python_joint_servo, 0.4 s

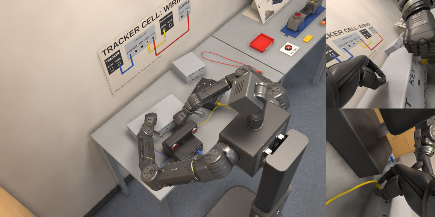R joints 63 30 -92 94 59 -37 -21, 513 -2 52, 33 -4 -94, 9 100 -1, 4, tips 13 27 104, 13 50 106, 6 37 53, -8 36 47, -18 35 43. L joints 55 40 -75 79 114 -19 -54, 608 84 104, 27 -39 -88, -51 72 -47, 0, tips 12 -34 103, 15 -43 105, 5 -36 58, -8 -34 51, -18 -34 47. Torso joints 830. Base. Camera -310 726 1663, 48 -37 -79, -71 -69 -11
right.servo_j([1.102, 0.529, -1.599, 1.635, 1.029, -0.638, -0.372])
right.gripper.move(0.004)
right.move_thumb(0.013, 0.027, 0.104)
right.move_index(0.013, 0.050, 0.106)
right.move_middle(0.006, 0.037, 0.053)
right.move_ring(-0.008, 0.036, 0.047)
right.move_little(-0.018, 0.035, 0.043)
left.servo_j([0.960, 0.693, -1.304, 1.386, 1.989, -0.340, -0.945])
left.gripper.move(0.000)
left.move_thumb(0.012, -0.034, 0.103)
left.move_index(0.015, -0.043, 0.105)
left.move_middle(0.005, -0.036, 0.058)
left.move_ring(-0.008, -0.034, 0.051)
left.move_little(-0.018, -0.034, 0.047)
torso.move(0.830)
base.move(0.000, 0.000, 0.000)

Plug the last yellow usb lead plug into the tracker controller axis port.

right.servo_j([1.093, 0.520, -1.599, 1.623, 1.005, -0.639, -0.358])
right.gripper.move(0.000)
right.move_thumb(0.015, 0.046, 0.097)
right.move_index(0.017, 0.031, 0.098)
right.move_middle(0.006, 0.038, 0.053)
right.move_little(-0.018, 0.034, 0.043)
left.servo_j([0.959, 0.692, -1.303, 1.384, 1.990, -0.341, -0.946])
left.move_thumb(0.013, -0.037, 0.102)
left.move_index(0.016, -0.039, 0.104)
left.move_little(-0.017, -0.034, 0.047)
